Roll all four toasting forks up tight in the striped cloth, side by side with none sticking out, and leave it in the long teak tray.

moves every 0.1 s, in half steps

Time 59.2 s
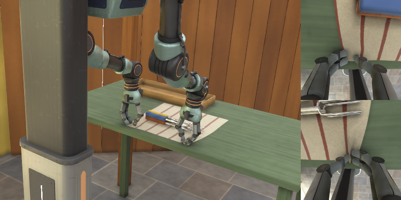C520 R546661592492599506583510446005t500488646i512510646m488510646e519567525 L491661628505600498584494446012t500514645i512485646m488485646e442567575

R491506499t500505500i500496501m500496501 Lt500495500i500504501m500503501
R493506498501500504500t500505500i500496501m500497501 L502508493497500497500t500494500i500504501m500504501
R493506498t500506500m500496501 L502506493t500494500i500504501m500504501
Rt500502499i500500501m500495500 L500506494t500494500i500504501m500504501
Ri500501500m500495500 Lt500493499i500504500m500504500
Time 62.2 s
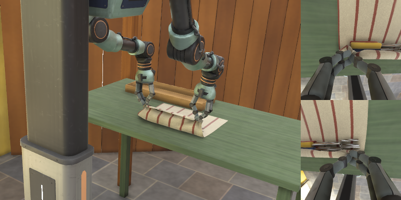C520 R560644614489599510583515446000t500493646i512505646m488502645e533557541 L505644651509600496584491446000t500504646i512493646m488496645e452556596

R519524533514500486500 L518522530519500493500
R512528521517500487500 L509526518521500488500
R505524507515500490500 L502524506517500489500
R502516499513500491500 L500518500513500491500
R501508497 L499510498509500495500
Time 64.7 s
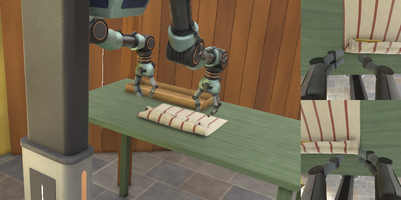C520 R564635612493599511583512446035t500474645i512526647m488525647e530560537 L503635652508600498584492446034t500526645i512475647m488475647e449560592

R466444451496500512500 L475446445487502490500
R477460464497500510500 L483462462491500493500
R488480481 L493480481494500496500
L499494496
R500500500
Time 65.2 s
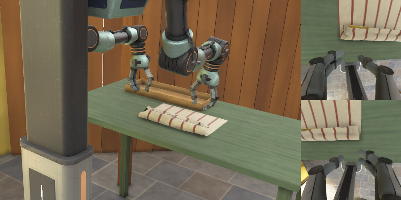C520 R559627604486599509582516445035t500474645i512526647m488525647e526564530 L499626644514599491582484446034t500526645i512475647m488475647e444564584

hold
hold
B505500500
B515500500
B528500500
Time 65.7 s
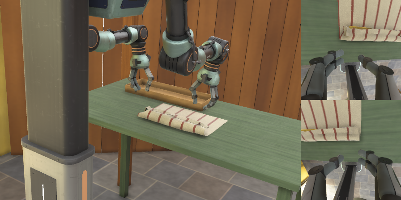C520 R560626605487599509582516446035t500474645i512526647m488525647e528564532 L500626645514599491582484446034t500526645i512475647m488475647e445564587

B538501501
B546501501
B552500500
B556500500
B557501501
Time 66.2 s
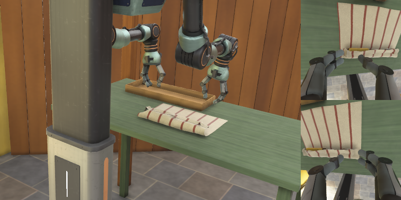C520 R574627628486599509582516446035t500474645i512526647m488525647e542564554 L514627667514599491582484446034t500526645i512475647m488475647e459564608

B553501501
B549500500
B543500500
B533500500
B523501501
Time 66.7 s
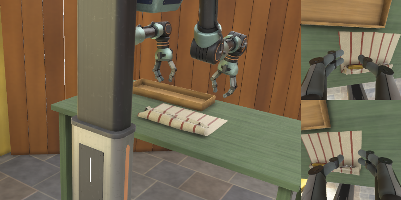C520 R588627649486599509582516446035t500474645i512526647m488525647e554564574 L528627688514599491583484446034t500526645i512475647m488475647e472564628

B511500500
hold
hold
hold
hold
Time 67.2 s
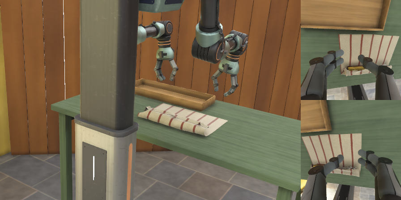C520 R588626650486599509582516446035t500474645i512526647m488525647e556565576 L528626689514599491582484446034t500526645i512475647m488475647e474564630

hold
hold
hold
hold
hold
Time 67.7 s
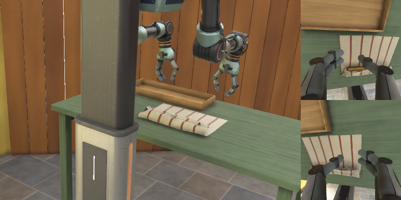C520 R589627651486599509582516446035t500474645i512526647m488525647e556564577 L529627690514599491583484446034t500526645i512475647m488475647e474564631

hold
R500504500e503504503 L500504500e502504506
R500518500e503518503 L501518502e502518506
R500536500e503534503 L498536501e501534504
R499548498e503542503 L497546499e501542502
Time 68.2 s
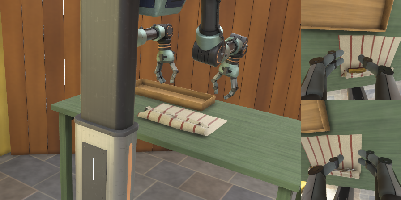C520 R589631651486599509582516446035t500474645i512526647m488525647e556568577 L529631690514599491583484446034t500526645i512475647m488475647e474568631

R499550498e503542503 L499552496e501542504
R499544496e503540501 L499546496e501540504
R499538498e503538501 L499536498e501538504
R499536498e503538503 L499534498e501538504
R499528498e501540504 L499528498e503540501
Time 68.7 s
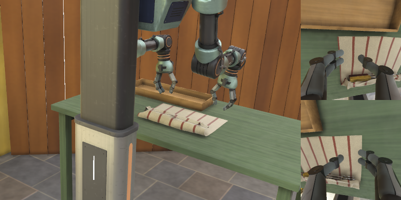C520 R589644651486599509582516446035t500474645i512526647m488525647e556580577 L529644690514599491583484446034t500526645i512475647m488475647e474580631

R499512498e501526502 L499512498e503526501
hold
hold
R497498499
hold
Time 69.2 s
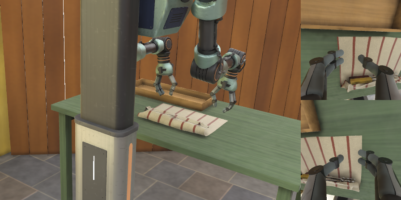C520 R589645651486599509582516446035t500474645i512526647m488525647e556583577 L529645690514599491583484446034t500526645i512475647m488475647e474583631

R500500500 L498502501
R504516509499500496500 L504518509504500505500
R508534521495498491500 L509536518506500510500
R507542525492498490500 L511542522507500512500
R507544523494500490500 L510544520509498512500
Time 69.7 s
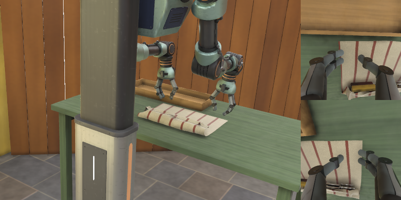C520 R590652654491599505584511446035t500474645i512526647m488525647e558580582 L530652693507600494583491445034t500526645i512475647m488475647e478580635

R506540515496500489500 L506540510508498510500
R502534506496500491500 L503534503507500508500
R499526503495500493500 L503526501507500506500
R499520503498500494500 L500522500504500505500
R500512500499500496500 L500512500
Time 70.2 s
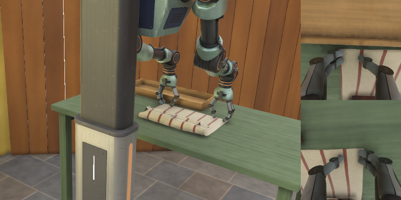C520 R591660657498600501584502446034t500474645i512525647m488525647e560576589 L531661696500600500584500446034t500526645i512475646m488475646e482576639

hold
R499508498
Rm500501500
hold
Rt500503500i500497500m500498500 Lt500497501i500502501m500502501
